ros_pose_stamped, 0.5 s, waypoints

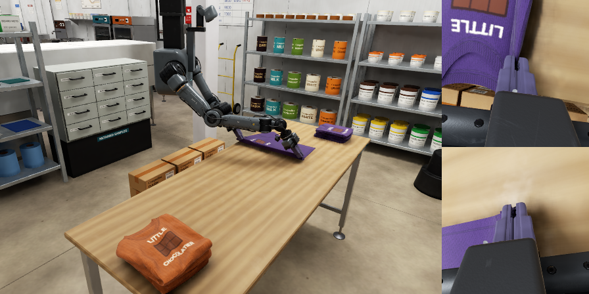R 781 -357 40, 62 -9 -78, -49 -82 -30, 4. L 444 -153 40, 55 -15 -82, -50 -85 -18, 4. Base. Camera 488 -1894 730, -9 91 -40, 99 11 2
right_pose: {position: {x: 0.7808, y: -0.3570, z: 0.0397}, orientation: {x: -0.896, y: 0.297, z: -0.326, w: 0.059}}
right_gripper: {position: 0.0042}
left_pose: {position: {x: 0.4440, y: -0.1535, z: 0.0397}, orientation: {x: -0.914, y: 0.276, z: -0.297, w: 0.009}}
left_gripper: {position: 0.0038}
base: {forward: 0.0000, left: 0.0000, turn_left: 0.000}

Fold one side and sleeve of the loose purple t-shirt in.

right_pose: {position: {x: 0.7691, y: -0.3767, z: 0.0304}, orientation: {x: -0.891, y: 0.302, z: -0.330, w: 0.080}}
right_gripper: {position: 0.0011}
left_pose: {position: {x: 0.4328, y: -0.1721, z: 0.0300}, orientation: {x: -0.912, y: 0.279, z: -0.299, w: 0.021}}
left_gripper: {position: 0.0012}
